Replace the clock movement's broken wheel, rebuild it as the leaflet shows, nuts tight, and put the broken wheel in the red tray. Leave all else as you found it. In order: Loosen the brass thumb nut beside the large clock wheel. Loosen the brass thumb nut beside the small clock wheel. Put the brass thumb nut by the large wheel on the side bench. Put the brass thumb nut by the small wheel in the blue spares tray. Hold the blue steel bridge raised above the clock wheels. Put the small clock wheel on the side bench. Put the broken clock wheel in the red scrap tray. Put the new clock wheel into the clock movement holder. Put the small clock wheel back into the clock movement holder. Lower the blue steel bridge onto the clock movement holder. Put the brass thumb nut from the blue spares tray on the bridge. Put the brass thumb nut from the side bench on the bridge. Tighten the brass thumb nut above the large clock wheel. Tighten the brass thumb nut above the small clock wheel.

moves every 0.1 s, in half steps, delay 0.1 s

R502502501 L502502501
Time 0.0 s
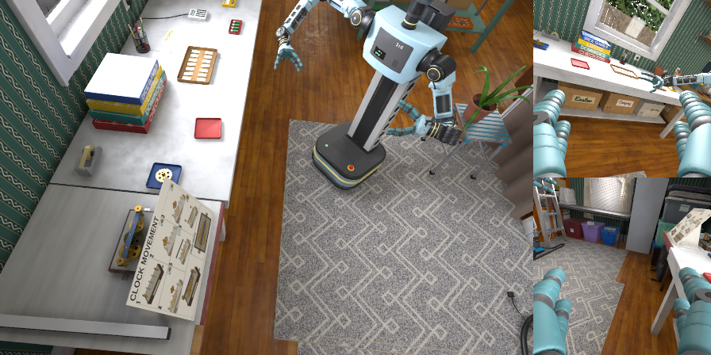C557 R543751580512516402402485486112t519434631i519566631m481566631r481434631e586699672 L650723470411508544538459583112t519566631i519434631m481434631r481566631e734760500

R502496501 L502498501
R502484501e502478501 L502486501e500480494
R502466501e502460501 L502468501e499464496
R502448501e502442501 L502450501e500446494
R502436501e502430501 L504436501e500440489
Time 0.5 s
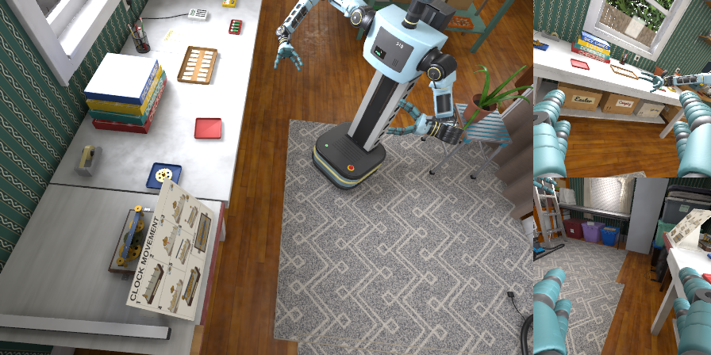C557 R543747580512516402402485486112t519434631i519566631m481566631r481434631e586694672 L650718470411508544538459583112t519566631i519434631m481434631r481566631e734756500

R502438501e502432501 L504436501e500440489
R502440501e502434501 L502440501e499442491
R502448501e502440501 L502448501e499444496
R502446501e502440501 L502448501e499444496
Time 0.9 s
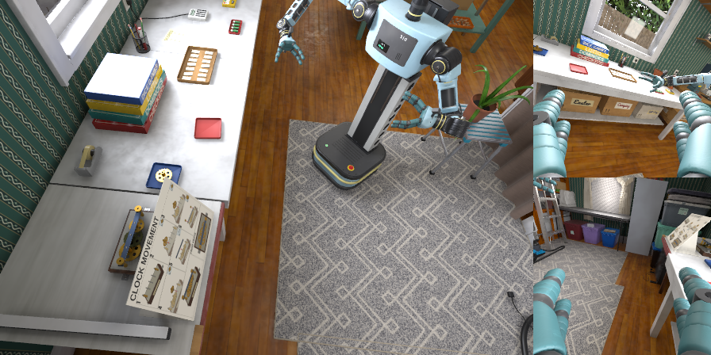C557 R544737580512516402402486486112t519434631i519566631m481566631r481434631e586684672 L650709470411508544538459583112t519566631i519434631m481434631r481566631e734747499

R502448501e500442500 L502450501e499444496
R502450501e500442500 L502450501e499444496
R502460501e498448499 L502460501e500446500
R502474501 L502474501e499460502
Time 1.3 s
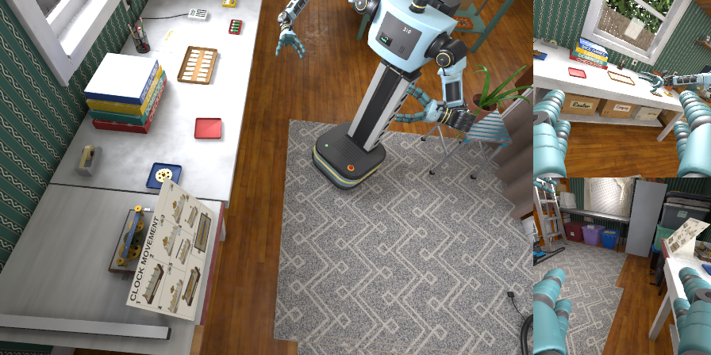C557 R544729580512516402402485486112t519434631i519566631m481566631r481434631e586676672 L650700470411508544538459583112t519566631i519434631m481434631r481566631e734738500

L502490501
hold
hold
hold
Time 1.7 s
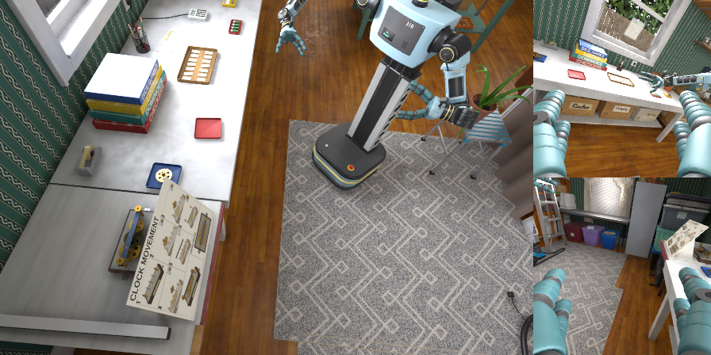C557 R544726580512516402402486486112t519434631i519566631m481566631r481434631e586674672 L650698470411508545538459583112t519566631i519434631m481434631r481566631e734736501

hold
B502503498
B506507496
B510511494
B513515492
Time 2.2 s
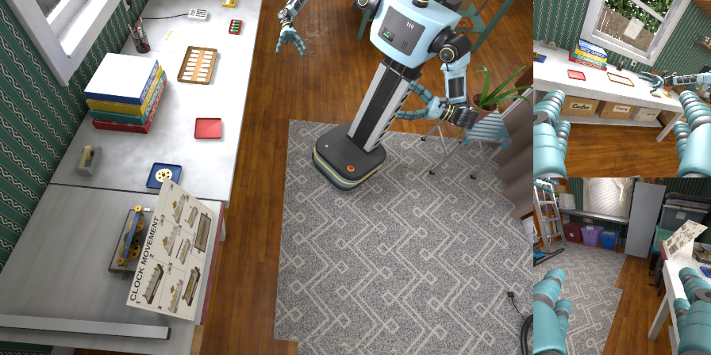C557 R543726578510516402402485487112t519434631i519566631m481566631r481434631e586674670 L648698467411508546539459583112t519566631i519434631m481434631r481566631e733736497

B516519490
B519523488
B523526486
B526530483
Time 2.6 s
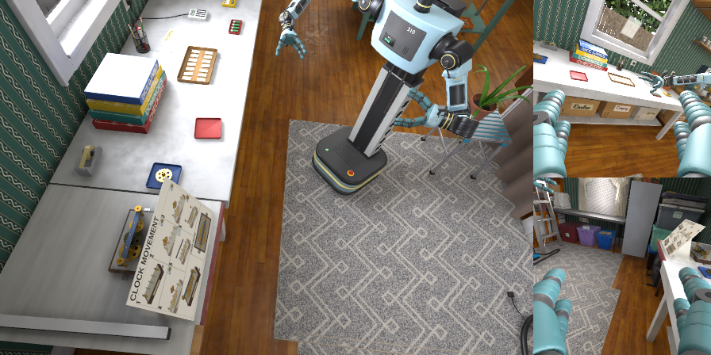C557 R543726571507516402402485490112t519434631i519566631m481566631r481434631e589674661 L645698457413508548541459581112t519566631i519434631m481434631r481566631e730736483

B529533481
B532537480
B535540479
B538543477
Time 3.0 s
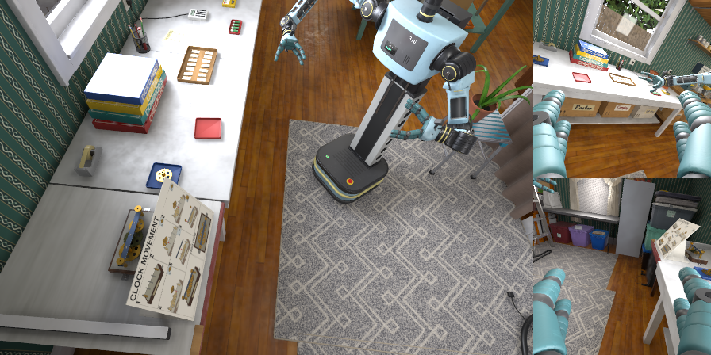C557 R541726559502516401401485496112t519434631i519566631m481566631r481434631e592674646 L636698440416508553546459579112t519566631i519434631m481434631r481566631e723736461

B540545475
B542548473
B544550472
B547552471
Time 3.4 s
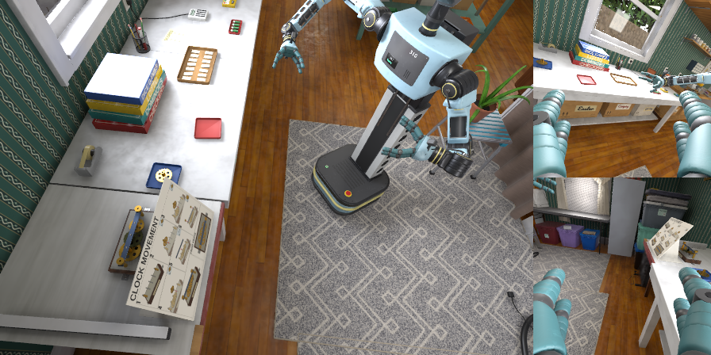C557 R538726544494516401401485504112t519434631i519566631m481566631r481434631e596674627 L624698418420508559552459575112t519566631i519434631m481434631r481566631e712736432

B548554471
B549555470
B550556469
B552557468
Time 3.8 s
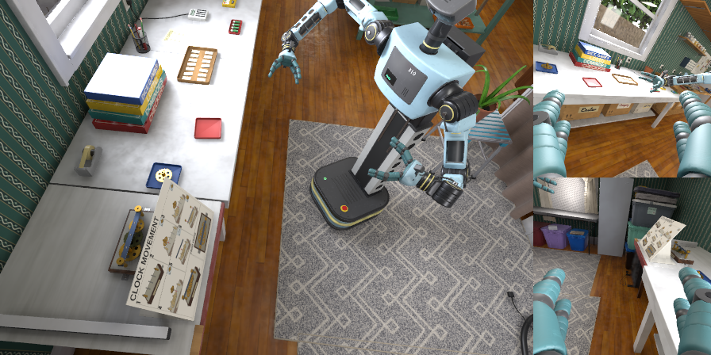C557 R533726526486516402402485512112t519434631i519566631m481566631r481434631e598674604 L607698393425508566558459570112t519566631i519434631m481434631r481566631e696736400

B552559467
B552559467
L503502499 B552559467
B553558468
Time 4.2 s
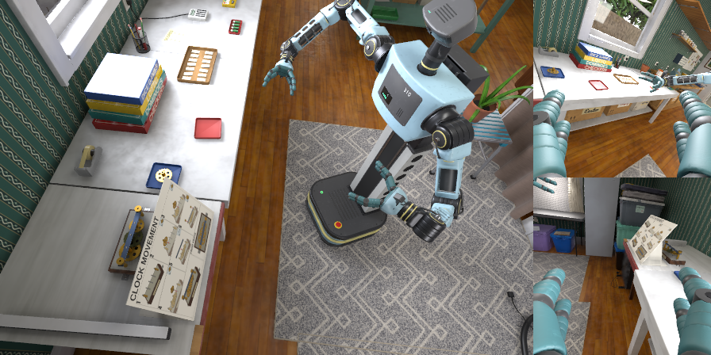C557 R526726508476516404403485521112t519434631i519566631m481566631r481434631e598674579 L587698368432508573564459564112t519566631i519434631m481434631r481566631e676736367

B552558468
B551557468
B550557469
B550555470
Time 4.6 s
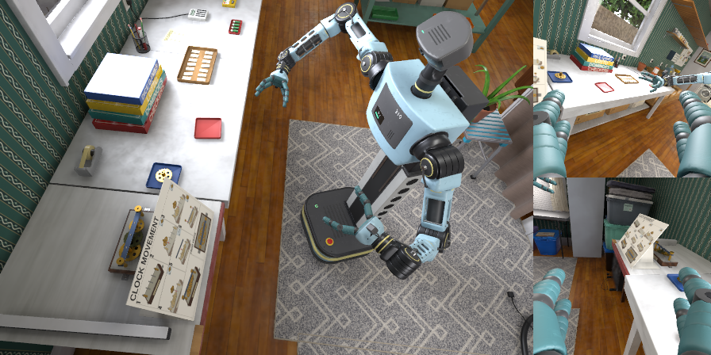C557 R516726489467516407406486531112t519434631i519566631m481566631r481434631e595674555 L563698343440508580571459558112t519566631i519434631m481434631r481566631e654736337

B548554470
B546552471
B544550472
B543548474
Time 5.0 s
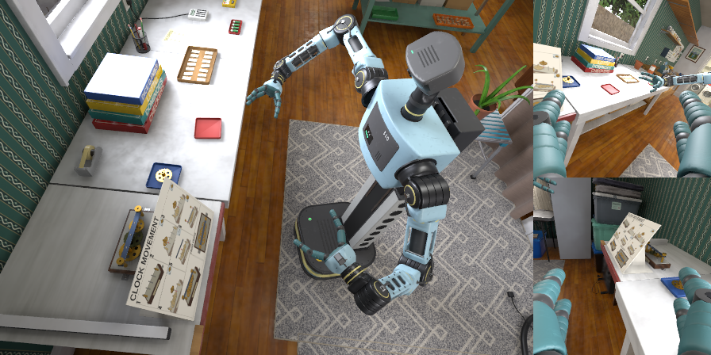C557 R508726476460516410409485538112t519434631i519566631m481566631r481434631e591674534 L544698327446508584575459552112t519566631i519434631m481434631r481566631e631736311

R501502503 B540546475
B538543477
B535539478
B532536480
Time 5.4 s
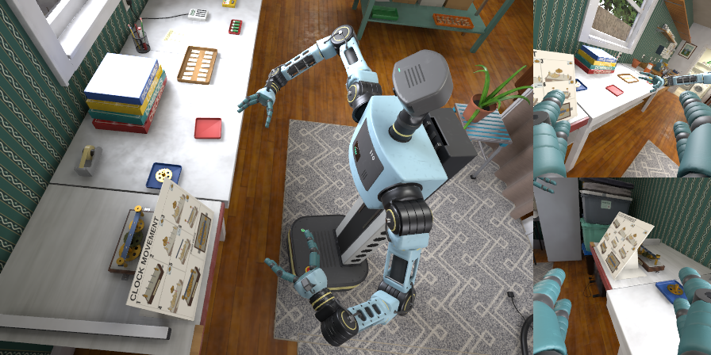C557 R498726463453516413412485545112t519434631i519566631m481566631r481434631e586674516 L523698312452508588578459546112t519566631i519434631m481434631r481566631e611736291

B529534481
B526531483
B523527485
B520522488
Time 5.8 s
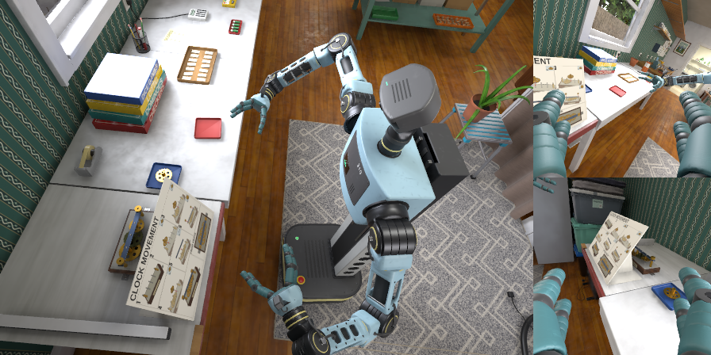C557 R493726456450516415414485548112t519434631i519566631m481566631r481434631e583674504 L511698304456508590580459543112t519566631i519434631m481434631r481566631e596736278

B517519490
B513515492
B509511494
B506507496
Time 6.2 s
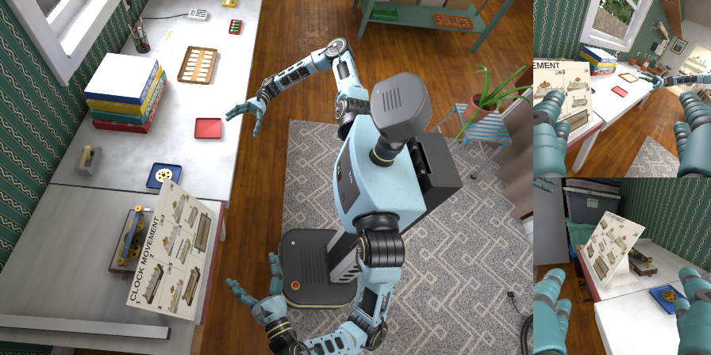C557 R489726452448516416415486551112t519434631i519566631m481566631r481434631e580674498 L504698300458508591581459541112t519566631i519434631m481434631r481566631e588736271

hold
hold
hold
hold
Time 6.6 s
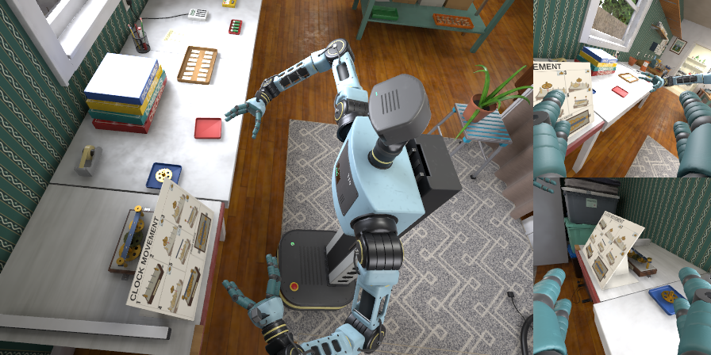C557 R489726452447516417415485551112t519434631i519566631m481566631r481434631e580674497 L503698300459508591582459541112t519566631i519434631m481434631r481566631e587736271

L499498502502502501500
L497486509508504503500
L491468524517508506500e479496494
L486446540526512509500e469496493
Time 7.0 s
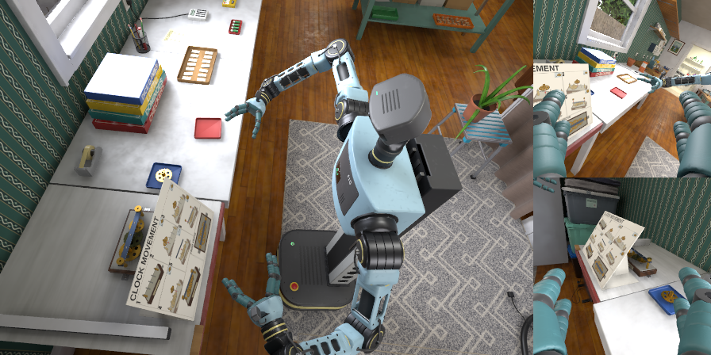C557 R489726452447516417415485551112t519434631i519566631m481566631r481434631e580674497 L502695302460505592583458538112t519566631i519434631m481434631r481566631e586736271

L481424553538518512500e457494491
L478402562549522511500e443492492
L476384568559526506500e434488493
L474372572566530498500e425484494
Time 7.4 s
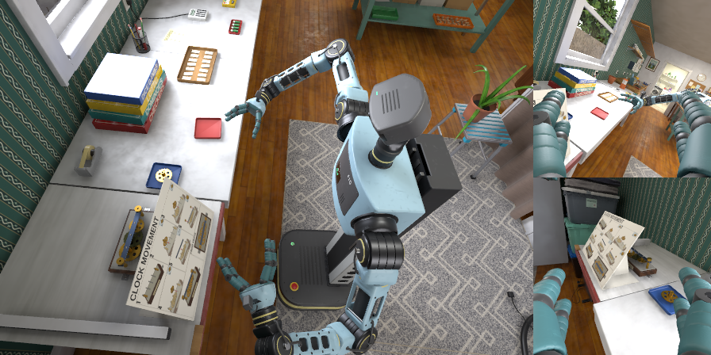C557 R489726452447516417415485551112t519434631i519566631m481566631r481434631e580674497 L499680312472480594588457517112t519566631i519434631m481434631r481566631e578734269

L470364572572534490500e419478494
L463364574576536478500e413470494
L448372573576536461500e409462493
L429392579569536444500e409454493
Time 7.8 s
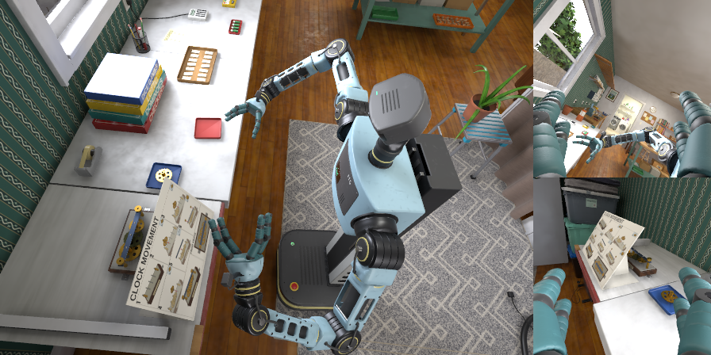C557 R489726452447516417415486551112t519434631i519566631m481566631r481434631e580674497 L493657324486446583583449480112t519566631i519434631m481434631r481566631e564730268

L407420588559534425500e409444493
L383458600546528408500e412434492
L363504614528520391500e417422489
L348554622510504378500e421412489
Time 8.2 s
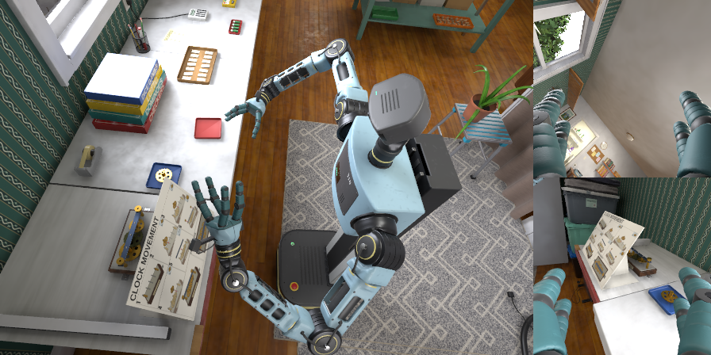C557 R489726452447516417415486551112t519434631i519566631m481566631r481434631e580674497 L475646339472433568548428449112t519566631i519434631m481434631r481566631e549721268

L350596616488488374500e427406491
L369628598467472380500e434402493
L401648573444466389500e442402496
L438656543428464400500e447396500
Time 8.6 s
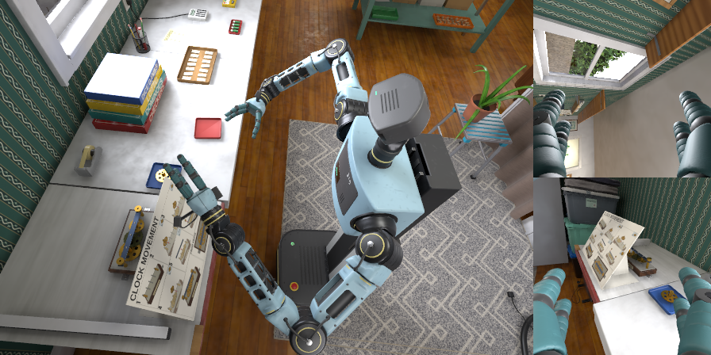C557 R489726453447516417415486551112t519434631i519566631m481566631r481434631e580673497 L451664357432473568496408460112t519566631i519434631m481434631r481566631e538707268

L472664518413468405500
L503668491400474407500
L529662461394484405500e454374522
Re498496499 L547638434400492407500e463366527
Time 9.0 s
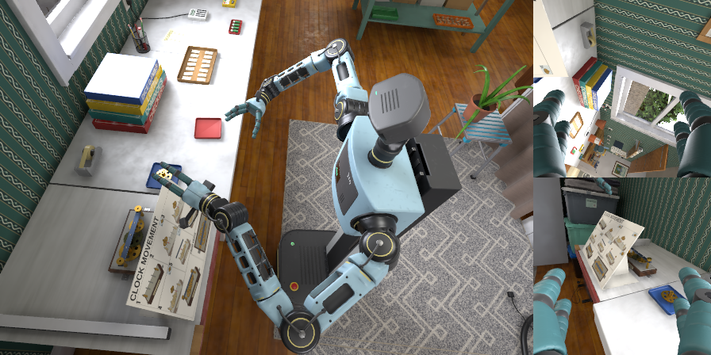C557 R489726452447516417415486551112t519434631i519566631m481566631r481434631e580673497 L447692358426543552451413503112t519566631i519434631m481434631r481566631e531691269

L555600413411496411500e472362530
L557558401425498418500e485368531
L556518397440498425500e492376535
L557486401452496432500e503386533
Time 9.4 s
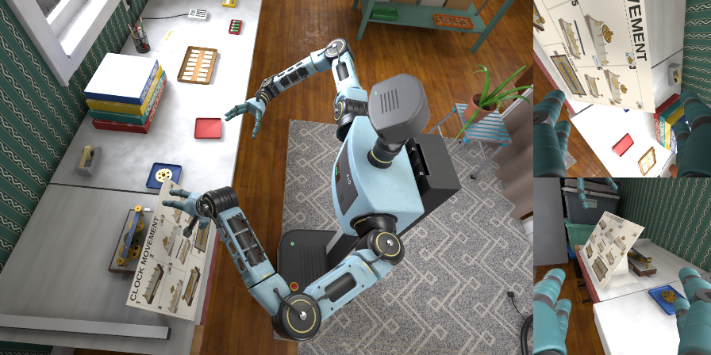C557 R489726453447516417415486551112t519434631i519566631m481566631r481434631e580673497 L457707342457588520418453533112t519566631i519434631m481434631r481566631e528670272

L556462410464496440500e510396531
L554448422474494448500e513410528
L548442432484494456500e516422525
L543444445489496464500e516436521
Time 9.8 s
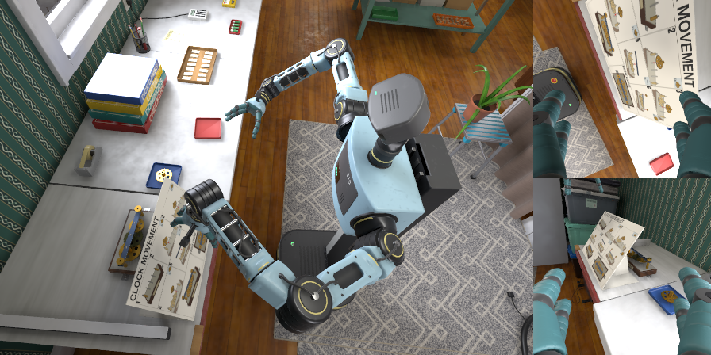C557 R489726453447516417415486551112t519434631i519566631m481566631r481434631e580673497 L466700328486599503408486536112t519566631i519434631m481434631r481566631e530655275

L535450457494496475500e515448518
L525460471496498482500e511462517
L517474483498498489500e505474515
hold
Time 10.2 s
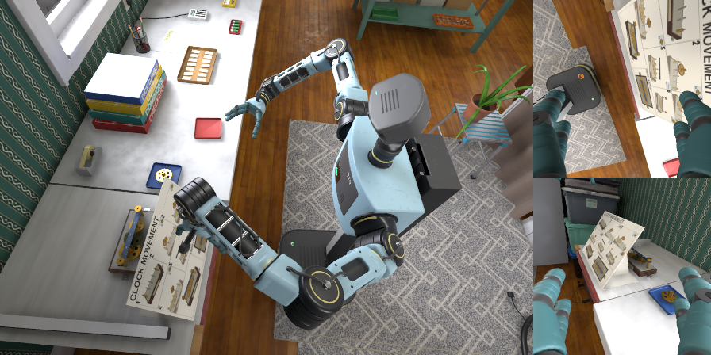C557 R489726452447516417415486551112t519434631i519566631m481566631r481434631e580673497 L471693322499600500406499535112t519566631i519434631m481434631r481566631e533648277

hold
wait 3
L503502497
L504504495
hold
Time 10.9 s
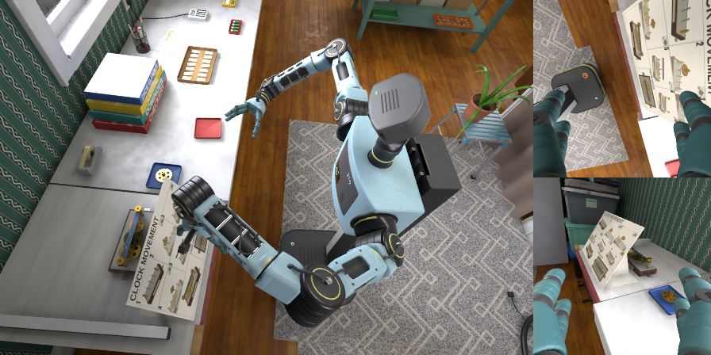C557 R489726453447516417415486551112t519434631i519566631m481566631r481434631e580673497 L471692322500600500406500534112t519566631i519434631m481434631r481566631e533648277

hold
L503502497
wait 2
R503500497
R504500489499496504500
R506498477497486508500
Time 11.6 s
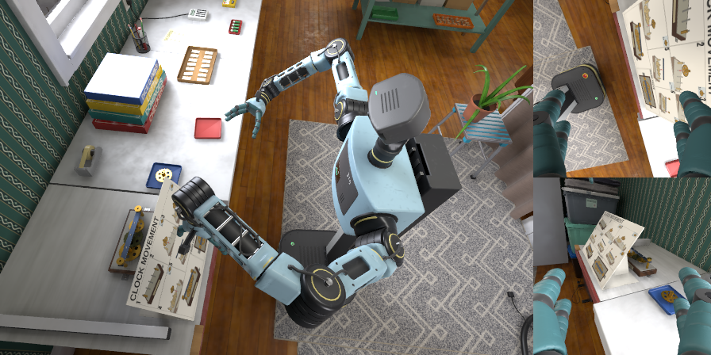C557 R489726452447516416415485551112t519434631i519566631m481566631r481434631e580673497 L471692322500600500406500534112t519566631i519434631m481434631r481566631e533648277

R511496457497476514500
R514494437498464518500
R518496415500450523500e477580498
R520498392502438529500e459592490
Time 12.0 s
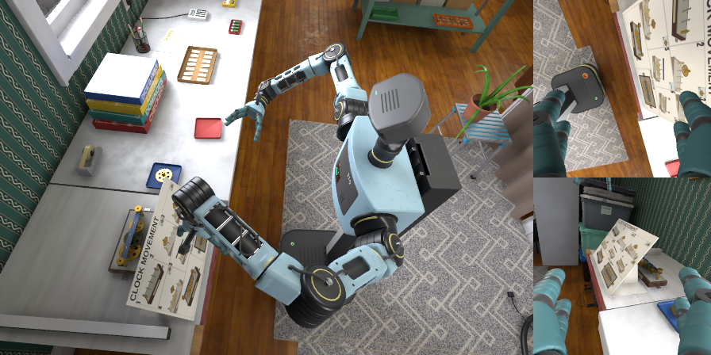C557 R491725443462510408409478535112t519434631i519566631m481566631r481434631e578682497 L471692322500600500406500534112t519566631i519434631m481434631r481566631e533648277

R520502373512424532500e429592479
R518508360521416535500e402584465
R513512356537408539500e378570450
R503512361552406544500e358544434
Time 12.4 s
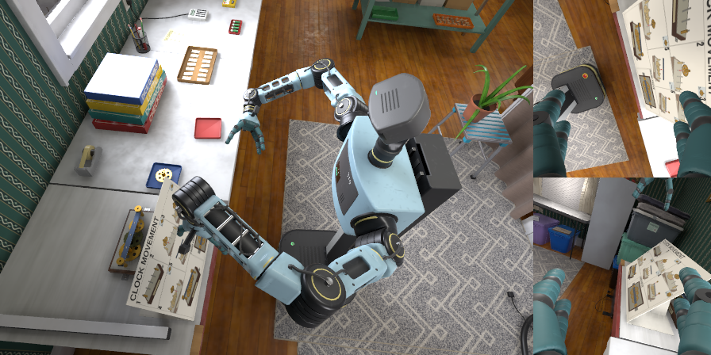C557 R495727419510519402412457483112t519434631i519566631m481566631r481434631e565697493 L471692322500600500406500534112t519566631i519434631m481434631r481566631e533648277

R488510374570410548500e347510422
R470504394585418554500e342478407
R451490418596430558500e351444400
R432472441601444562500
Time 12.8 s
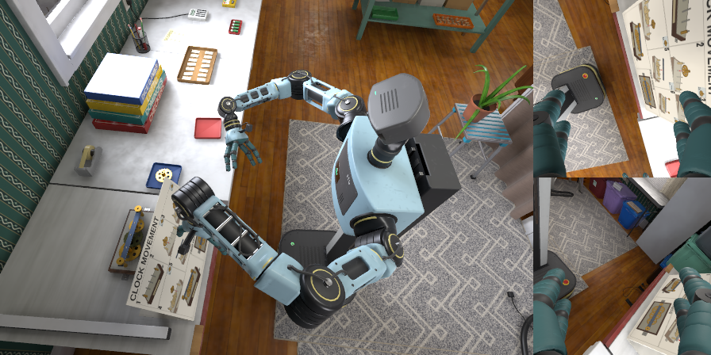C557 R492729404537559428442454433112t519434631i519566631m481566631r481434631e540697479 L471692322500600500406500534112t519566631i519434631m481434631r481566631e533648277

R421450461600460566500
R418432475593474565500
R423420485582484561500
R436420490566492553500
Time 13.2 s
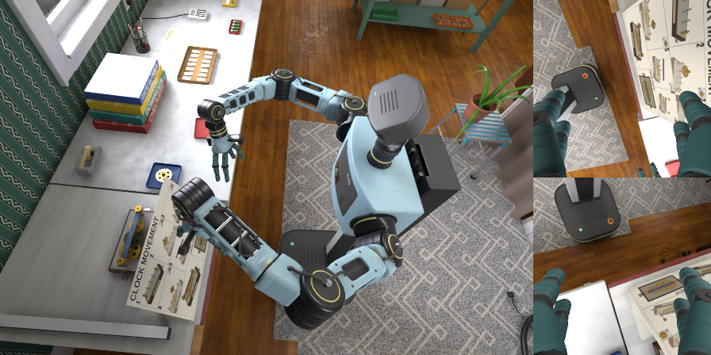C557 R478720399519595477470484406112t519434631i519566631m481566631r481434631e524682463 L471692322500600500406500534112t519566631i519434631m481434631r481566631e533648277

R453432494548496543500
R472456496530500528500
R487478500
R497494503506500506500
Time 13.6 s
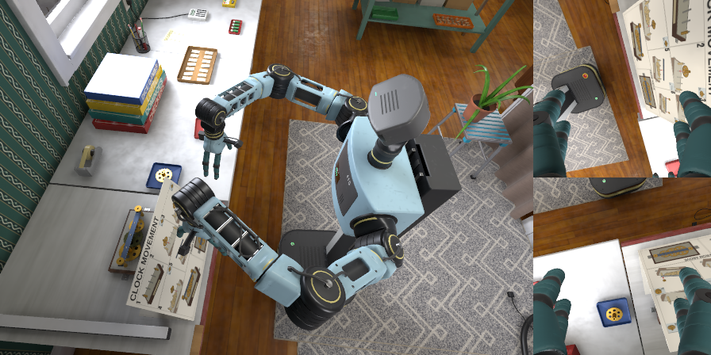C557 R471711399501600499473500404112t519434631i519566631m481566631r481434631e521673455 L471692321500600500406500534112t519566631i519434631m481434631r481566631e533648277

R501500503501500503500
hold
hold
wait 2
R504504499
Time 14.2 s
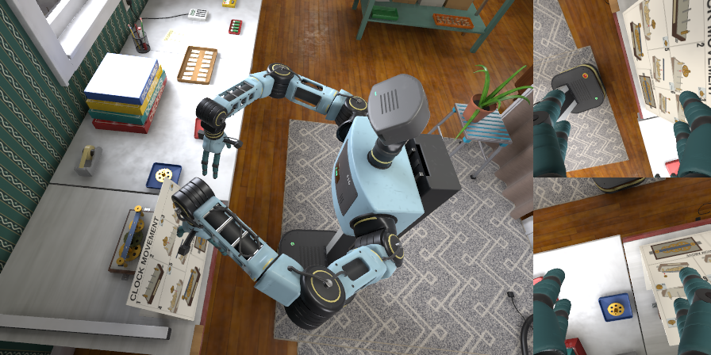C557 R471711399500600500473500404112t519434631i519566631m481566631r481434631e521673455 L471692322500600500406500534112t519566631i519434631m481434631r481566631e533648277

hold
hold
R504502501
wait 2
B501500500
B505501499
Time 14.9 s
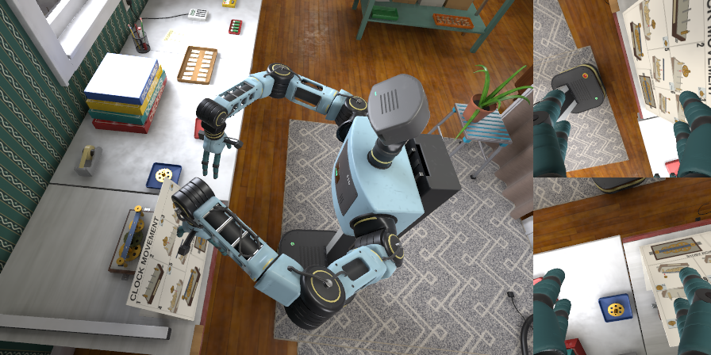C557 R471711399500600500473500404112t519434631i519566631m481566631r481434631e521673456 L471692322500600500406500534112t519566631i519434631m481434631r481566631e533648277

B511503498
B519504497
B526506496
B534507495
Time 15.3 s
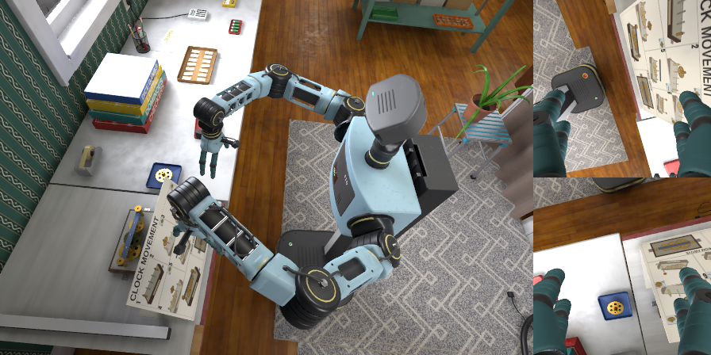C557 R466711399500600500472500404112t519434631i519566631m481566631r481434631e514673454 L466692321500600500406500535112t519566631i519434631m481434631r481566631e525648276

B540509494
B545509493
B548510492
B552511493
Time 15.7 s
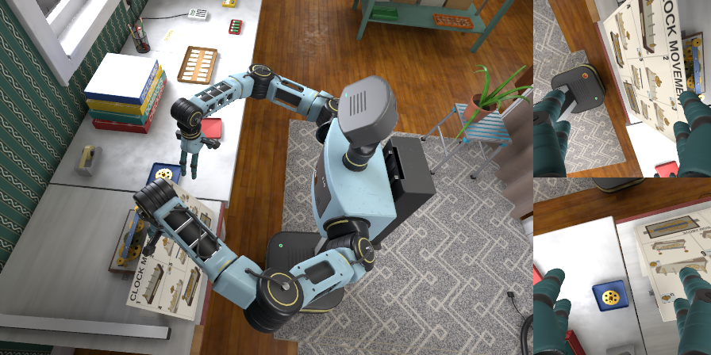C557 R447713399501600499470500405112t519434631i519566631m481566631r481434631e499672454 L445694322501600499407501537112t519566631i519434631m481434631r481566631e507648272

B554512493
B554512492
L528490506 B554511491
L510506512 B553511491
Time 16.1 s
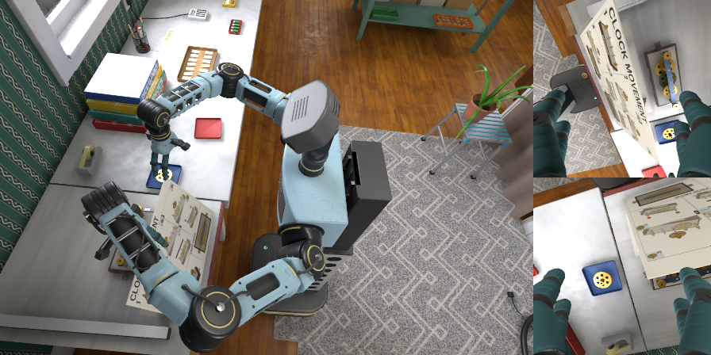C557 R428710396499600500467500406112t519434631i519566631m481566631r481434631e480671454 L425691318499600501407498538112t519566631i519434631m481434631r481566631e485646267

R498508499 B551510492
R501504496 L501506498 B547510493
L512498496 B543509494
B536508495
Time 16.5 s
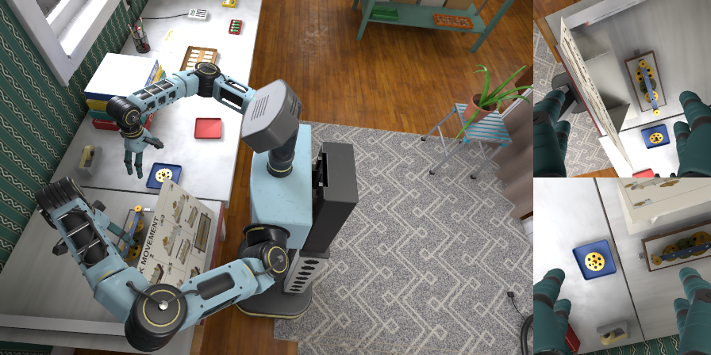C557 R406712397501600500465500406112t519434631i519566631m481566631r481434631e462672453 L401693319500600500409500540112t519566631i519434631m481434631r481566631e463646265

B530506495
R514500497 L517504506 B522505496
R512502496500496500500 L516506508499504497500 B515503498
R513502494 B507501499
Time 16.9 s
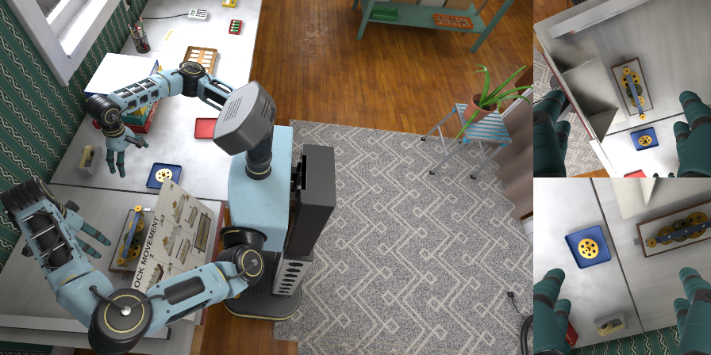C557 R396711397500600500464500407112t519434631i519566631m481566631r481434631e453671452 L390692318500600500409500541112t519566631i519434631m481434631r481566631e452646264

R515500493500496500500 L518504504
R517498493 L518504504498504499500
hold
R508502495500496500500
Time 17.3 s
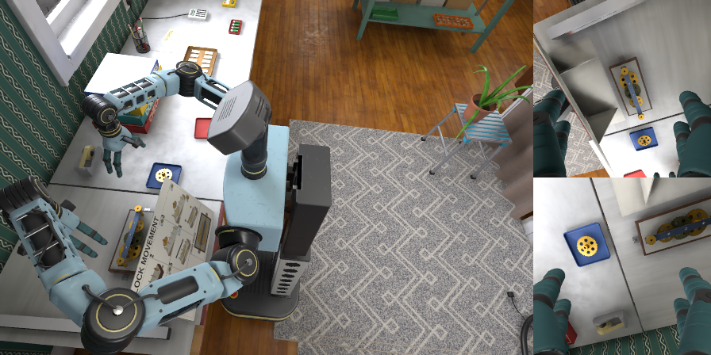C557 R397711396500600500465500406112t519434631i519566631m481566631r481434631e452671452 L390692319500600500409500542112t519566631i519434631m481434631r481566631e452646265

hold
hold
L506500500500498500500
R506500500 L507498498
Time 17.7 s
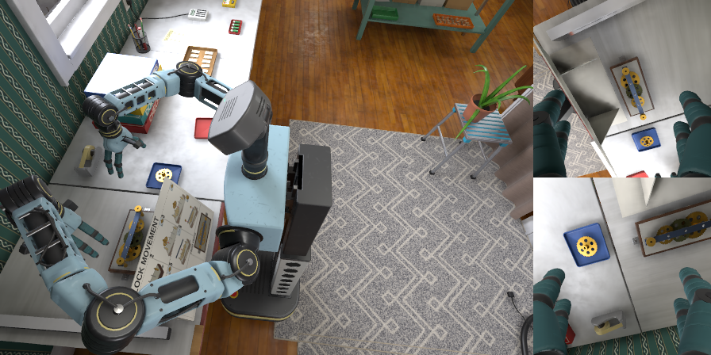C557 R396711396501600500466501406112t519434631i519566631m481566631r481434631e452672452 L390693319501600500410501543112t519566631i519434631m481434631r481566631e451647265

hold
hold
hold
R506508496t500509500i500491500m500491500r500509500 L508510503500502500500t500490500i500509500m500509500r500490500
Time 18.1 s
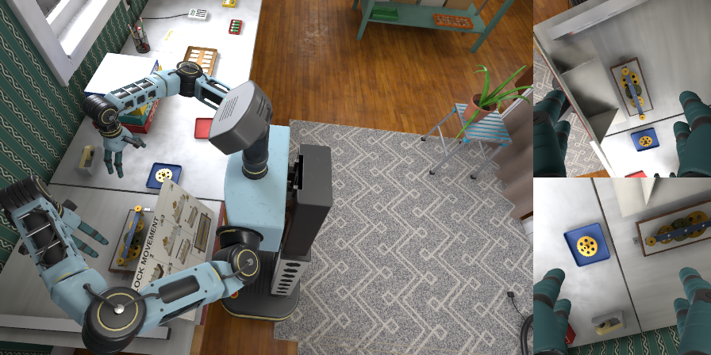C557 R396711396500600500466500406112t519434631i519566631m481566631r481434631e452672452 L390692319500600500409500542112t519566631i519434631m481434631r481566631e451647265

R505514493t500512500i500488500m500488500r500512500 L509520503t500488500i500512500m500512500r500488500
R504524489500498500500t500511500i500489500m500489500r500511500 L509536505500506500500t500489500i500511500m500511500r500489500
R502534484t500511500i500489500m500489500r500511500 L510552508500508500500t500489500i500511500m500511500r500489500
R499544478500496500500t500511500i500489500m500489500r500511500 L509570510500510500500t500489500i500511500m500511500r500489500
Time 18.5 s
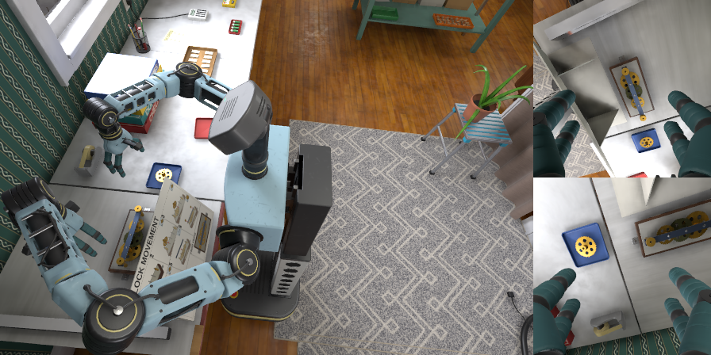C557 R396714395500600501466501406089t519448631i519553631m481553631r481447632e452673451 L390697320500600500410500544089t519552631i519447631m481447631r481553631e451648264

R498554476t500511500i500489500m500489500r500511500 L509584512500510500500t500489500i500511500m500511500r500489500e461536531
R497564473499496502500t500511500i500489500m500489500r500510500 L509592512500510500500t500489500i500511500m500511500r500489500e461538531
R496570471499496502500t500511500i500489500m500489500r500511500 L509596512500512500500t500489500i500511500m500511500r500489500e458542534
R496574469t500511500i500489500m500489500r500511500 L510598512500514500500t500489500i500511500m500511500r500489500e458546534
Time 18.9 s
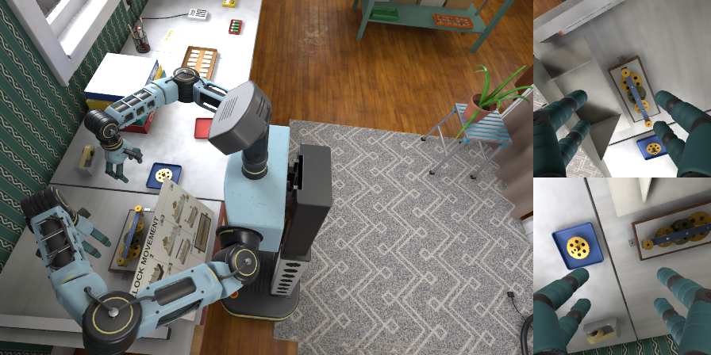C557 R394724391500600501468501405062t519462632i519540632m481540632r481460632e450677448 L391711322501600499413501550061t519537631i519460632m481460632r481540632e449653264

R494574468500496500500t500512500i500489500m500489500r500511500 L508596513502514501500t500488500i500511500m500511500r500489500e457546536
R494572468497496501500t500505500i500488500m500488500r500512500 L509596512502512501500t500495500i500512500m500512500r500488500
R496570469497494501500t500505499i500495499m500495499r500506499 L509594512502512501500t500495499i500505499m500505499r500495499
R498568471i500495499m500495499r500506499 L510592512499512502500i500505499m500505499r500495499
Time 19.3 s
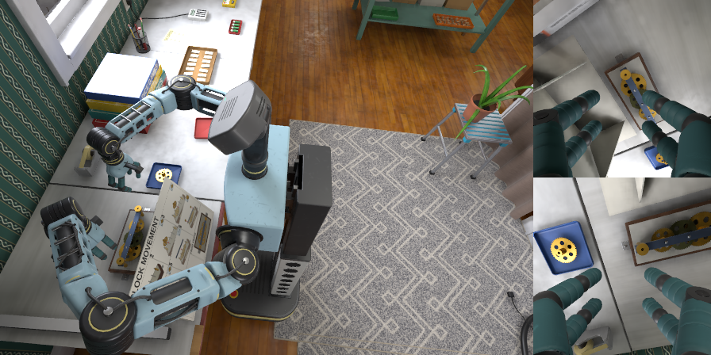C557 R392736386501600500470500405040t519472631i519528631m481528631r481472632e448682444 L391727324501600500417501556039t519528631i519472631m481472631r481528631e446658264

R498568470499494502500t500507499i500491498m500491498r500508498 L510588512499512502500t500493499i500508498m500508498r500492498
R499566472t500501500i500498500m500498500r500502500 L510586512499512502500t500499500i500501500m500501500r500499500e462546546
R500564470499494502500t500506499i500490498m500490498r500510498 L509586512502512501500t500494499i500511498m500511498r500490498e465546545
R502560471t500498501i500502501m500502501r500498501 L509584510500510500500t500502501i500499501m500499501r500501501
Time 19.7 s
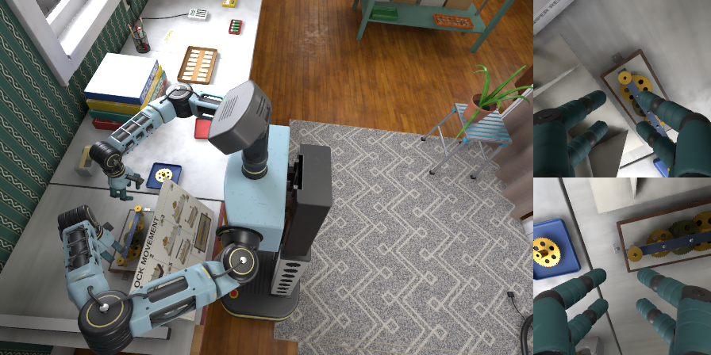C557 R391747381500600500472500404029t519477630i519522630m481522630r481478630e446686439 L392742326500600500421501562030t519523630i519477630m481477630r481523630e443663266

R501554473 L509580510500510500500r500502501
R505546474499496502500 L507572509499510502500
R506538479500494500500t500499500 L508562507
R509528480 L507546505501506503500
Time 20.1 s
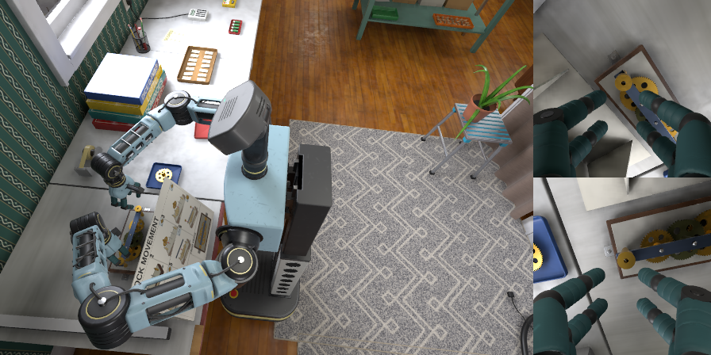C557 R389755378500600500473500404033t519475631i519524631m481524631r481475631e445690435 L392754328500600500425501566033t519525631i519476631m481476631r481524631e440668269

R510520484 L508532503i500499500m500499500
R514512486 L506518502
L506510500500502500500
R517500489497494501500
